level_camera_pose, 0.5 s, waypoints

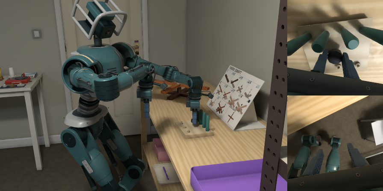R 1 487 1258, 0 100 1, -3 1 -100, 58. L 251 601 1415, 0 100 0, -14 0 -99, 33. Base. Camera 659, -1 31 95, 100 3 0
R500622565500600501497501400058 L563650604500600500486500401033 B500500500

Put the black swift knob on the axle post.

R500622564 L555637626497600501525502403000
